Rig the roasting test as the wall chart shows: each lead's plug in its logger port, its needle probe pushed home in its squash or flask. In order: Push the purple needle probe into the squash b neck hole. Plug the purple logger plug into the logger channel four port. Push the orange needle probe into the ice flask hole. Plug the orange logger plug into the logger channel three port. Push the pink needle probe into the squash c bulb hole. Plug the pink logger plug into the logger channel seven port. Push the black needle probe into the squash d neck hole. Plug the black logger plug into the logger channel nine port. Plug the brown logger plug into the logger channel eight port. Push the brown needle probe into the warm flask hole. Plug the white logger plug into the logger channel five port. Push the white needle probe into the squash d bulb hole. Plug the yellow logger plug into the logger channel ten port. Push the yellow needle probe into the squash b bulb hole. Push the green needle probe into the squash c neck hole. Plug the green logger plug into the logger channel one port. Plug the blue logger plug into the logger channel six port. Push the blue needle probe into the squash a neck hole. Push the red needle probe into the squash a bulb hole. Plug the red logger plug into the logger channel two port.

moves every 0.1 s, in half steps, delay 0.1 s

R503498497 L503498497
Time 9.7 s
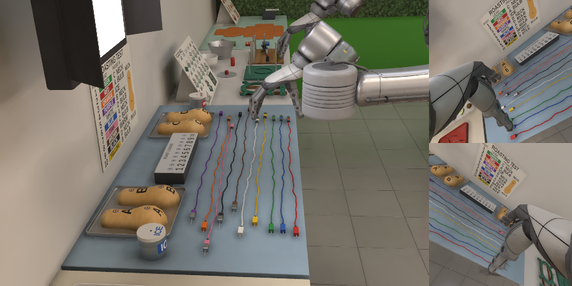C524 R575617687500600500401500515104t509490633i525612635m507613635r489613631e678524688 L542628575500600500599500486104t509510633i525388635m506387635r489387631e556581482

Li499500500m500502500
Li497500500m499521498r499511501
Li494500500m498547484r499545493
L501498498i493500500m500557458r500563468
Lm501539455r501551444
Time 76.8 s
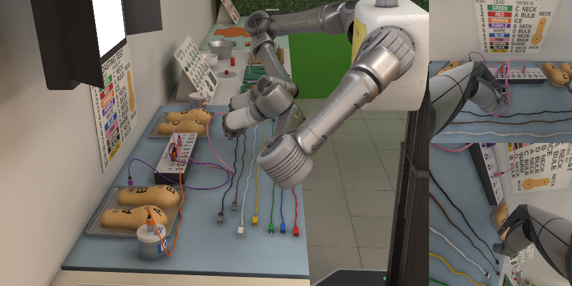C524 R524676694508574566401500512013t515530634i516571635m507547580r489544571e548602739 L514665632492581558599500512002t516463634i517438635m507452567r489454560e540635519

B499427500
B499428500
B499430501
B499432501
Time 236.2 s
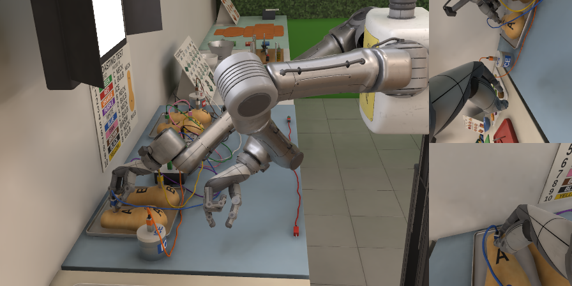C524 R426687564467581452421504561000t517540633i517563635m507549567r489546560e535628622 L500676517491575434599500486012t515469634i516429635m507453580r489456571e516577483

Rt510538479
Rt510539479
Rt510539479
Rt510537481i509461478
Rt505519493i504479492
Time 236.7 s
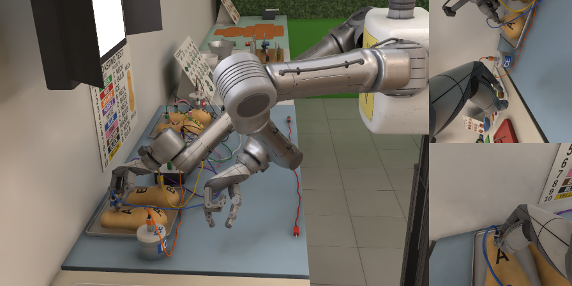C524 R425687564467582452421504561000t517540633i517563635m507549567r489546560e535628623 L500676517491575434599500486012t515469634i516429635m507453580r489456571e516577483

R505500504t500499500i501500500
Ri499501500
R504498501
Rt500500499i499500500
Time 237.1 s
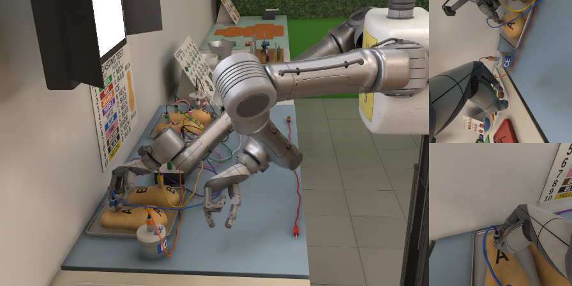C524 R426687564467582452421504561003t517538634i517566636m507549567r489546560e535628623 L499676517491575434599500486012t515469634i516429635m507453580r489456571e516577483

R504494501t500499500i500501500
Rt499495500i500505500m500500501r500499501 Le508522479
Rt499492500i500507499m500499505r500498505 L503498503e520556452
Rt499494500i499504499r500497507 Le531582439
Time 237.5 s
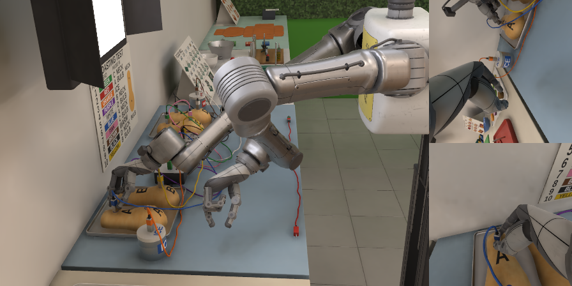C524 R425687564467582452421504561010t516533633i517570635m507548569r489545562e534628623 L500676518491575434599500486012t515469634i516429635m507453580r489456571e518582479

Ri499500500m499499508r500498507 L503498499499500502500e538590439
Rt500500501m499500503r500500506 Le541592447
Rm500500502 L502500501e543590454
R505496504i500499500m500500502 Le544588463
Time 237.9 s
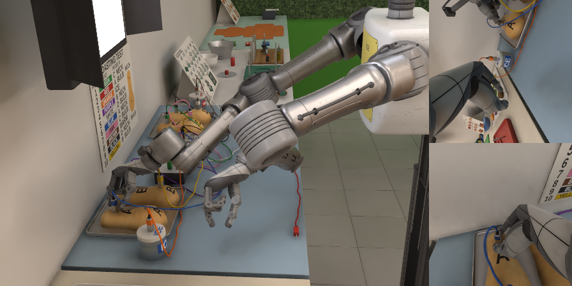C524 R425687564467582453421504561013t515530634i516571636m507547575r489543570e534628623 L500676518492575434599500487012t515469634i516429635m507453580r489456571e524596469

Rr500500501 Le547590471
Rm500500502 Le550592476
Rm500500502 Le551592483
Rm500500502 Le552592492
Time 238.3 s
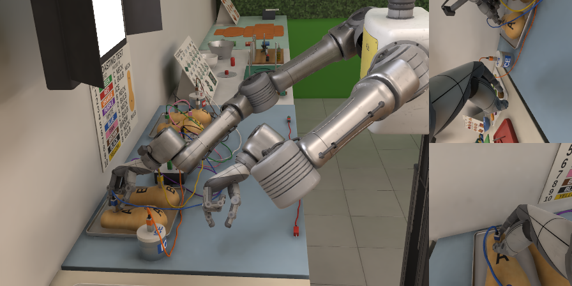C524 R426687564467582452421504561012t515531634i516571636m507547577r489544571e534628623 L500676518492575434599500487012t515469634i516429635m507453580r489456571e533615462

Rm500500502 Le554590499
Rm500500502 Le555590506
Le559592513
Le560592522
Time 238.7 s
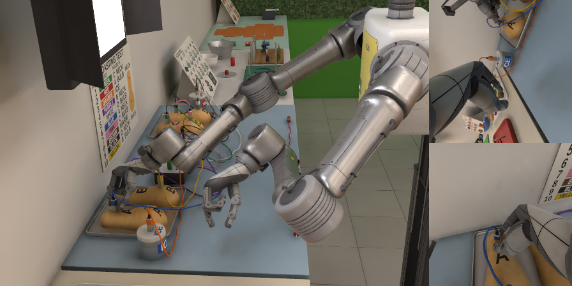C524 R426686564467582452421504561012t515531634i516571636m507547580r489544571e534628623 L500676518492575434599499487012t515469634i516429635m507453580r489456571e548638462

Le562590529
Le563586538
L501498503e562584546
Le563580555
